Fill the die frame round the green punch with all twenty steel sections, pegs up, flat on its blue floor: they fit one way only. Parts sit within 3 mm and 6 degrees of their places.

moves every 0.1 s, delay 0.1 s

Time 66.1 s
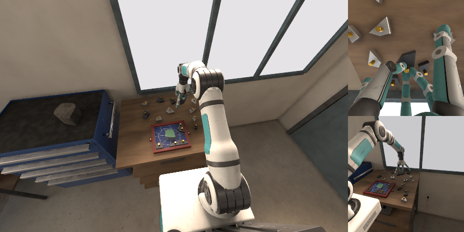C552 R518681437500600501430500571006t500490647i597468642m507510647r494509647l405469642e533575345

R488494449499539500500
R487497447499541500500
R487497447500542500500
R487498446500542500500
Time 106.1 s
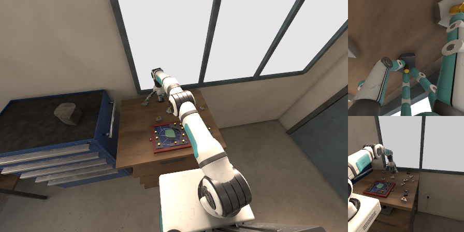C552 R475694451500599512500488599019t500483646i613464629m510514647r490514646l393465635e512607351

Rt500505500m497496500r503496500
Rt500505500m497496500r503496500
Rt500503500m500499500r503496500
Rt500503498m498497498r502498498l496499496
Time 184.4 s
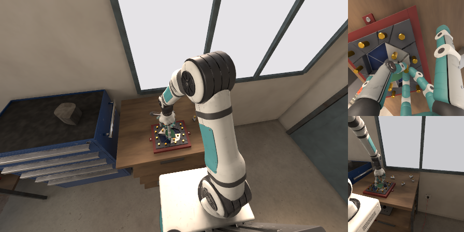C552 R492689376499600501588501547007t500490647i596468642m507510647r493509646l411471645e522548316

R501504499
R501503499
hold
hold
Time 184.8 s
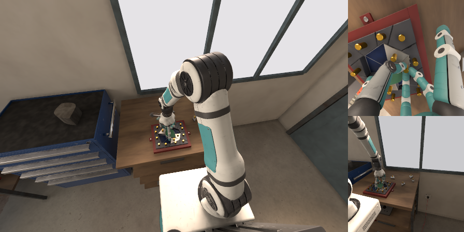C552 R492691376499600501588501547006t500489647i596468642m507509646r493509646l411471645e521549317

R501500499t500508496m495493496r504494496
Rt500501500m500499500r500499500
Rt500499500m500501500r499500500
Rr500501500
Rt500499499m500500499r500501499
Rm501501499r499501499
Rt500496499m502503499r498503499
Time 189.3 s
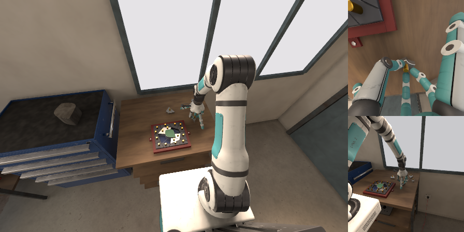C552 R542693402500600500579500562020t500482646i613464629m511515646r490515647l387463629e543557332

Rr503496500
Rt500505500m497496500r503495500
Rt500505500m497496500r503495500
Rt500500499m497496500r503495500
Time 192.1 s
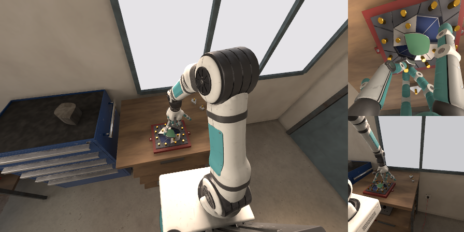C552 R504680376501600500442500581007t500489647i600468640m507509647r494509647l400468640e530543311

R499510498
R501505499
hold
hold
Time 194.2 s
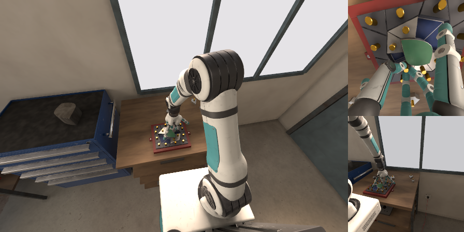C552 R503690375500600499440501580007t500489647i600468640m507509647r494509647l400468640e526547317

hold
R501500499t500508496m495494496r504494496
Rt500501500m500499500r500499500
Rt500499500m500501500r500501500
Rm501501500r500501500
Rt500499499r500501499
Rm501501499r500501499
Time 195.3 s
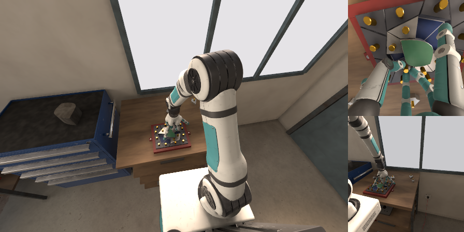C552 R503691374500600499440501580016t500484646i600467640m510513646r491513646l399467640e526547317

Ri506498495l495498496
Ri504499497l495498496
R501496500i504499497l495498496
R502490500
R505484503500501500500i506498494l495499496
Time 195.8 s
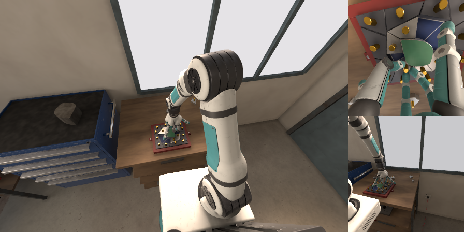C552 R503690375500600499440501580016t500484646i603467638m509513647r490513646l395466636e526547317

R511481509500503500500i507497494l496499496
R520483517500506500500i507497494l496499496
R531491527500508500500i507498494l496499496
R539497536500510500500i504499496l496499496
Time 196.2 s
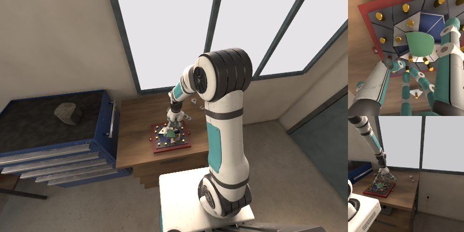C552 R507683379500600499444501583016t500484646i609465633m509513647r490513646l392465633e530545315

R545500540500512500500
R547499542501513500500
R547499542501513500500
R546499542500512499500
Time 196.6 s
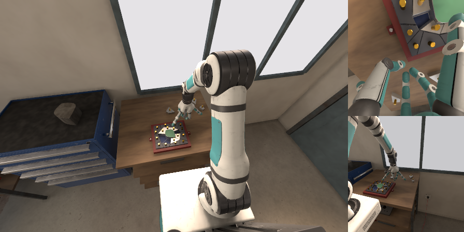C552 R525683396499600499459500591016t500484646i612464630m509513647r490513646l392465633e537550323

R546500542500512499500
R546499542501512499500
R545499540501512499500
R540499535501511500500
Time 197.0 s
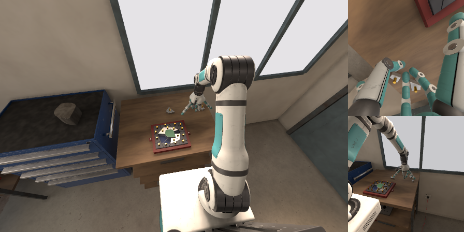C552 R545683415500600499476501597016t500484646i612464629m509513647r490513646l392465634e545559334

R532501528501509500500
R522502519501506499500
R511505510501503499500
R504505503
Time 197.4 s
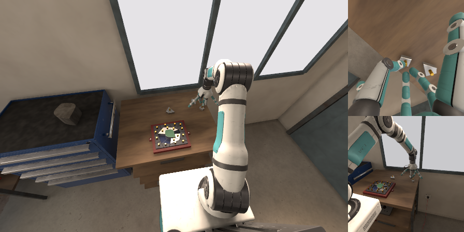C552 R559684427500600499489501599016t500484646i612464629m509513647r490513646l392465634e551568341

hold
hold
hold
hold
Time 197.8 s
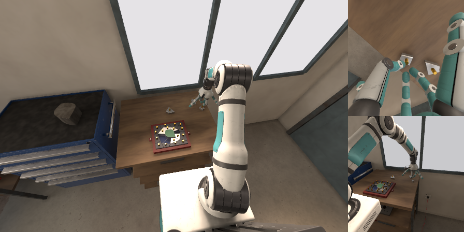C552 R560685428500600500490500600016t500484646i612464629m509513647r490513646l392465634e551569342

hold
R499499499
hold
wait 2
R501506499t500498500m501502500r499501500
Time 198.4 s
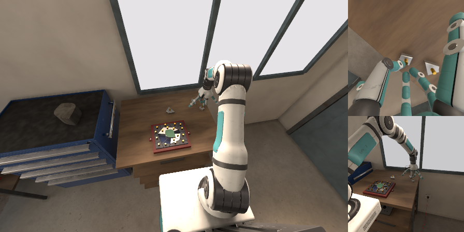C552 R560685428500600500490500600016t500484646i612464629m509513647r490513646l392465634e551569342

R501513499
R501516499
R501514500500499501500r500501500
R500511499
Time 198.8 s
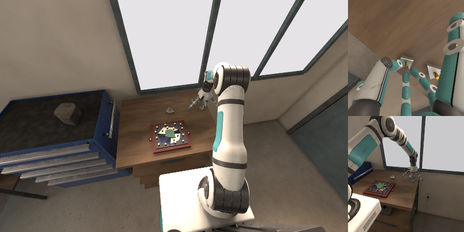C552 R560691428500600500490500600019t500482646i612464629m510514647r489514646l392465634e551571343

R500506499
R500502499
hold
hold
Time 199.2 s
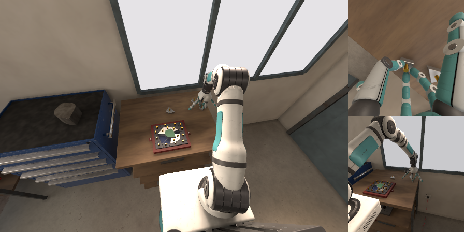C552 R560694428500600500489500599020t500482646i612464629m510515647r490515646l392465634e552573345

Rt500501500m499498500r501499500
Rt500504500m497495500r503496500
Rt500504500
Rt500504500m496495499r503496500
Rt500504500m496495499r503496500
Rt500504500m499499499r503496500
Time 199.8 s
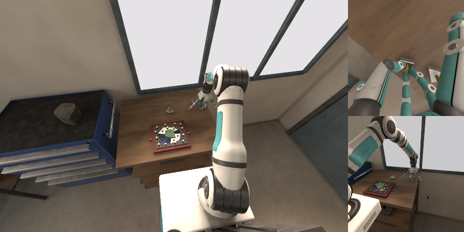C552 R560694428500600500489500599011t500486646i612464629m508510647r492511647l392465634e552573345

Rt500502499m498498498r501498498
Rt500507495i497501503m495494495r504494495l497499497
Rt500509494i494502505m493491494r506492494l501500501
Ri494502505m494492495l504501503
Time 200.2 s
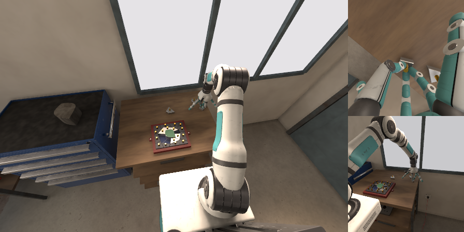C552 R560694428500600500489500599008t500488646i612464630m507510647r493510647l392465634e552573345

Ri494502505l505501504
Ri494502505l505501504
R500498499t500509495i494502504l505502504
R500492499i494502504l503501502
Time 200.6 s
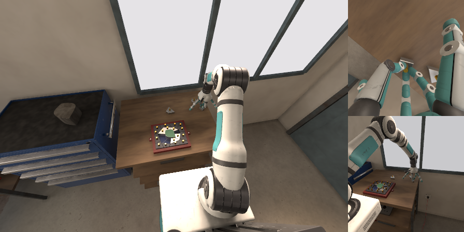C552 R560694428500600500489500599007t500488646i605466636m507509646r493509646l397466638e552573345

R500484499500501500500i494502504
R498474496500503500500i493502504
R494469491500507500500i493502504l499500499
R486471482500515500500t500510494i493502504m494492494r507492494
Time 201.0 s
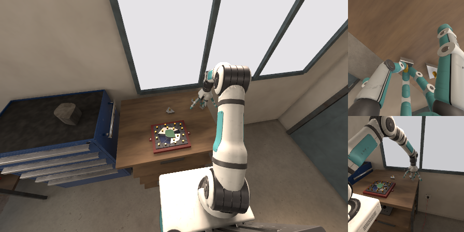C552 R559688428500600500491500600007t500488646i597469641m507509646r493509646l403468642e551570342

R478477473500523500500t500512493i494502503m493491493
R471486465500531500500t500513492m492490493r508490493
R466494459500536500500
R464498456500538500500
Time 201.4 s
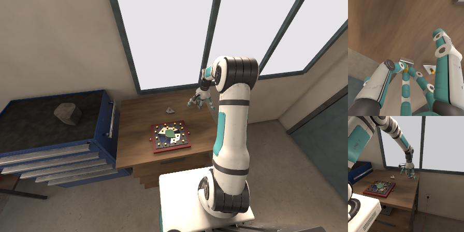C552 R550678417500600500524500597007t500488646i590471645m506509646r493509646l405469643e547558333

R464499456499539500500
R464499456499539501500
R464499456500539501500
R464498456500540500500
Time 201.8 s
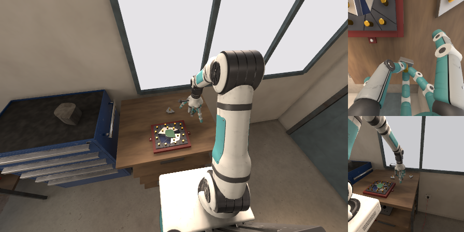C552 R534678399500600500573500568006t500488646i589471645m506509646r493509646l405469643e540548322

R464499457499539500500
R465499458500538501500
R468499460500536501500
R474499467500529501500r509491493
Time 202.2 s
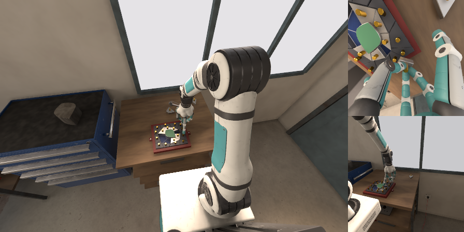C552 R519678380501600501599499516006t500488646i589471645m506509646r493509646l405469643e535542311

R481501476499522500500
R490507486499513500500
R496512493500506501500
R500512497500502501500
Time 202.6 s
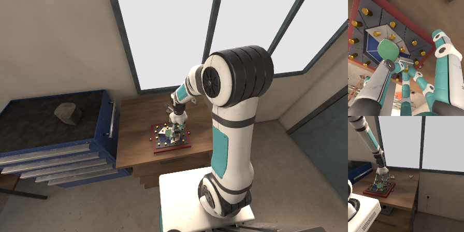C552 R510680370501600500598499482006t500488646i589471645m507509646r493509646l405469643e532540306

R501509499
R501505499
hold
hold
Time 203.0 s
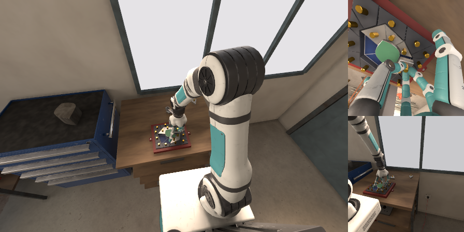C552 R509684369500600500598500480006t500488646i589471645m507509647r493509646l405469643e531542309

hold
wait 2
R502498500
hold
Rr510491492
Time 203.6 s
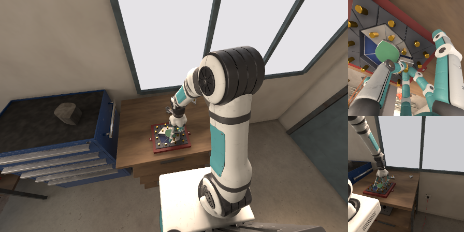C552 R509684369500600500598500480006t500488646i589471645m507509647r493509646l405469643e531542309

R501499499
hold
hold
R499499499501497500500
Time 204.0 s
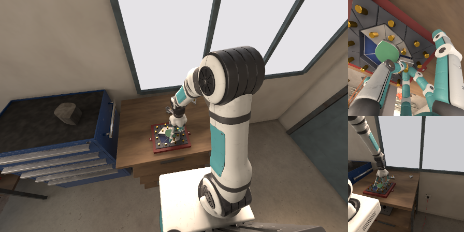C552 R509684369500600500598500480006t500488646i589471645m507509647r494509646l405469643e531542309

R498499498502495499500
R499500498
R500502499
R501503499
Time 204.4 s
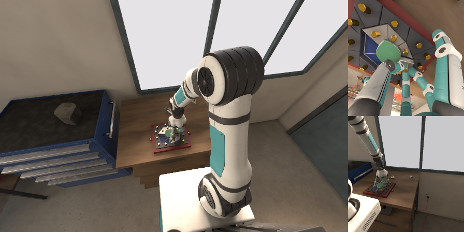C552 R508685369501600502599499485006t500488646i589471645m507509647r494509646l405469643e530542309

R501503499
R502504499
R501504499
R501504499
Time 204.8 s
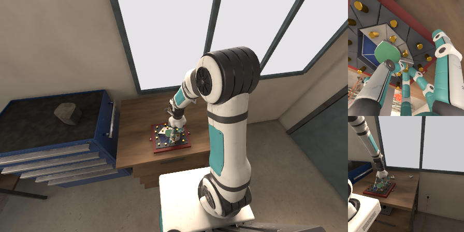C552 R508687369501600502599499485006t500488646i589471645m507509647r494509646l405469643e530543310

R501503499
R501503499
R502504499
R502504500
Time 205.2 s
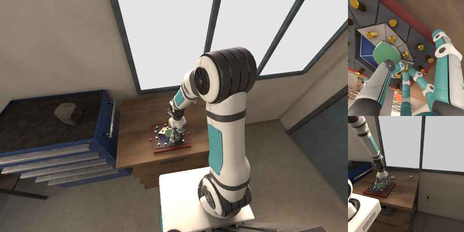C552 R508689369501600502599499485006t500488646i589471645m507509647r494509646l405469643e529544312

R501504500
R501502499
hold
hold
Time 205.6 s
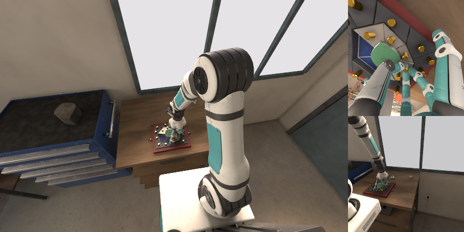C552 R509691369501600502599499485006t500488646i589471645m507509647r494509646l405469643e529544313

hold
R501500499t500507496m495494496r505495496l497499498
Rt500501500m500499500r501500500l499500500
Rt500499500m500501500r500501500
Rm500501500r500501500
Rt500499499m500501499r499501499
Rm500501499l501500500
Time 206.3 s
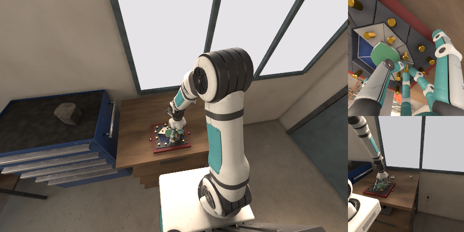C552 R509691369501600502599499485010t500487646i589471645m508510647r493511647l405469643e528545313

Rt500498500i504499498m502503500r498502500l497499498
Rm502503500l498499499
Ri505498497m501502500l496498498
Ri507497496l495498496
R501496499500499500500
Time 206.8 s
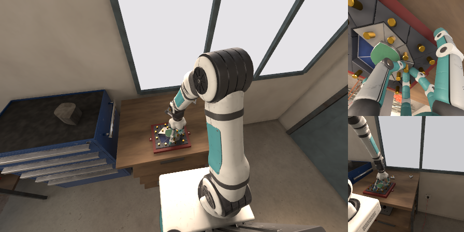C552 R509691369501600502599499485015t500485646i593470643m510513647r491512646l402468641e528545313

R501489500l496499497
R500483505500497500500i507498496l495499497
R497481514500493500500i510497493l490497492
R494484526500487500500i511497492l492497494
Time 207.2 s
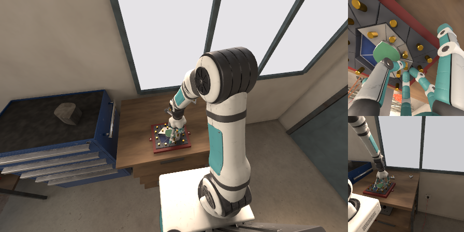C552 R508687370501600502599499487015t500485646i599467639m509513646r491513647l401468641e529543311

R490491541499480500500i509498493l493498495
R487497552499475501500t500499501i506498495l493497494
R486500559499472501500
R486500560500471500500
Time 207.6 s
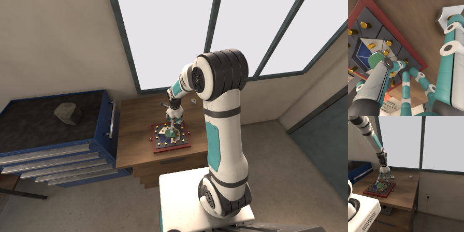C552 R504683387501600501599499515015t500484646i611464631m509513646r491513647l392465633e528548318

R486499559500471500500l497499497
R487499553500473500500
R490500542500479500500i501500499
R494502528501486501500
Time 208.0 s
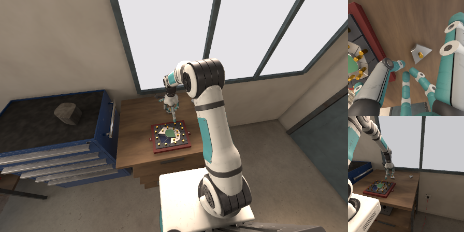C552 R497683412501600499584500555016t500484647i612463630m509513646r491513647l389463631e524561333

R497504514501492501500
R499505505
hold
hold
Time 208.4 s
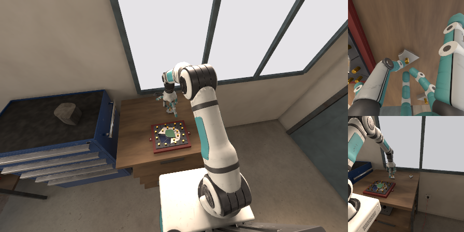C552 R495685420500600499575500566016t500484647i611464631m509513646r491513647l389464631e522568338

hold
R501505500t500498500m501502500r498502500
R501512500
R502516499
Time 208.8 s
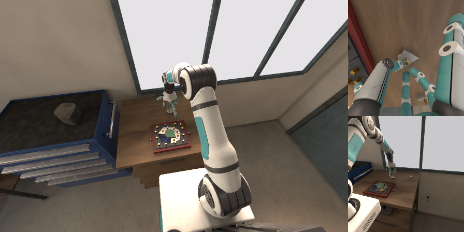C552 R495686420500600500575500566017t500483647i611464631m510513646r491513646l389464631e522568338

R502515499
R501511499
R501506499
hold
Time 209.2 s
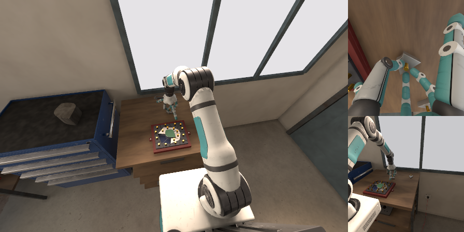C552 R495693420500600500575500566020t500482647i611464631m510515646r489515647l389464631e521572340

R501500499
hold
hold
Rt500503500m499499500r501499500
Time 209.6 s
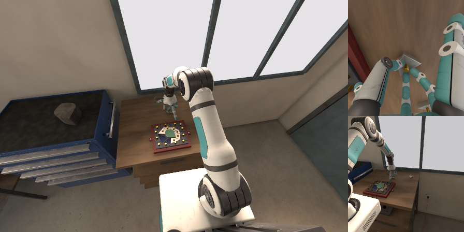C552 R495694420500600500575500566020t500482647i611464631m510515646r489515647l389464631e521572341

Rt500506500m497496500r503496500
hold
Rt500506500m497496500r503496500
Rt500506500m497496500r503496500
Rt500501499m497496500r503496500
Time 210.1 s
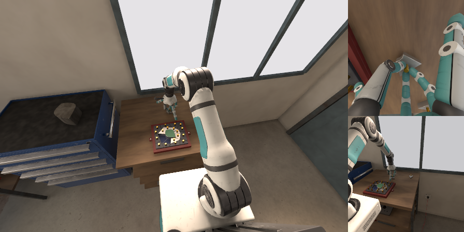C552 R495694420500600500575500566011t500487647i611464631m508511647r492511647l389464631e521572341

Rm500499499r504495499
Rt500509495i501500499m496494496r504495496l499500499
Rt500517492i498501502m493491493r506492493l502501502
Rt500519490i495502505m491489492r507490492l505502504
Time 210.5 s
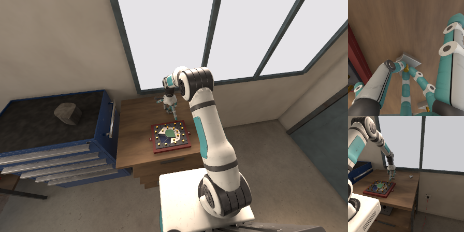C552 R495694420500600500575500566008t500487647i611464631m508510647r494509647l389464631e521572341

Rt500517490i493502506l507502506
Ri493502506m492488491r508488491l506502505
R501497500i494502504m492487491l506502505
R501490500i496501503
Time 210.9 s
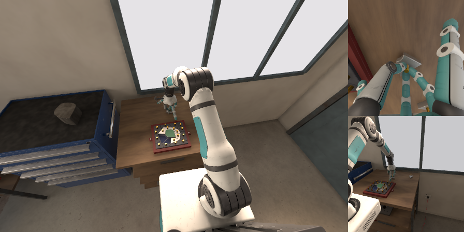C552 R495694420500600500575500566006t500490647i605466637m507510647r493509647l395466636e521572341

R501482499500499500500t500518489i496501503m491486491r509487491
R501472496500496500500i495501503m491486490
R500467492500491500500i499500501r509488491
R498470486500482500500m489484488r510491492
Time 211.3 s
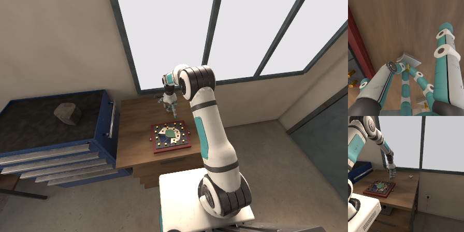C552 R495688419500600500573500568006t500491647i599468641m508511648r493507646l399467640e522569338

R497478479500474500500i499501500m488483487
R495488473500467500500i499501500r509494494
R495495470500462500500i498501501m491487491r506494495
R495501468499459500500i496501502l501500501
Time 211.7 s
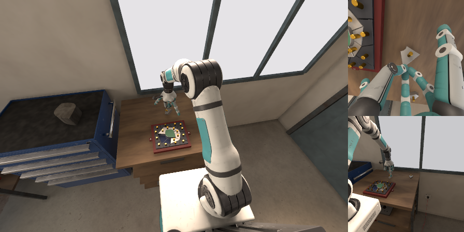C552 R493678412500600500544499590000t500495645i597469641m506506645r495503643l400467640e523560331

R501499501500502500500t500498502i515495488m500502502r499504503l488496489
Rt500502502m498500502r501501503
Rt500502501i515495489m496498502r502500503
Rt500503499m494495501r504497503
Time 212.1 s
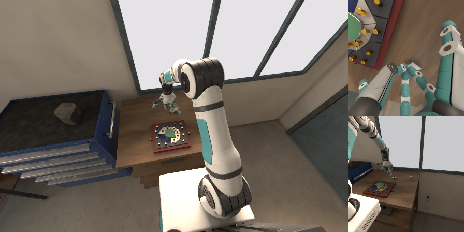C552 R493678409500600501531499595001t500493647i607465634m507508647r494505646l394465636e522558329

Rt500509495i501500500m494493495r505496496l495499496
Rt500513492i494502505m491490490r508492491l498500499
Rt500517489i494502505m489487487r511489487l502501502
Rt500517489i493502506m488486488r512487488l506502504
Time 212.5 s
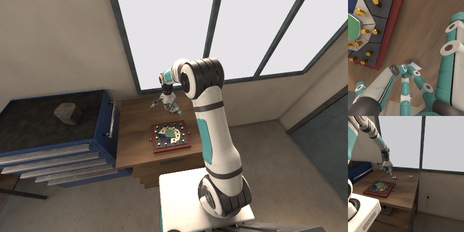C552 R493678409500600501531499595000t500496647i611464631m506506649r493505648l390465632e522558329

Rt500516489l506502505
R504499503500501500500t500510492i502499498m492489491r509490491l502500502
R508499508500503500500t500496498i504499497m499499496r502500496l496498497
R513500518500507500500t500483502m505508499r496509499l495498495
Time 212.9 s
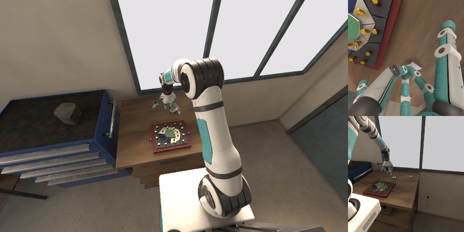C552 R493678409500600501532499595000t500497645i603466638m506507648r493506648l395466636e523558330

R517502526500510501500t500484502i510497491m506509500r495510500l493498493
R517508525500509501500i507498493l493498494
R513513518500506500500i506498494
R507513509500504500500i503499498m501502500
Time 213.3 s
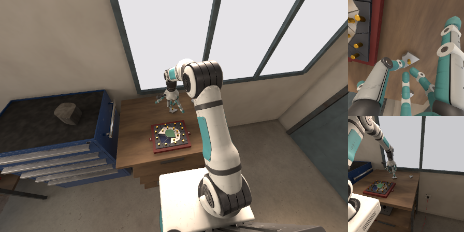C552 R499680419500600500543500590020t500481647i609465633m511514647r489514646l392465634e525564335

R503510503i502499498
R501506500i504499496
Ri503499497
R501499499
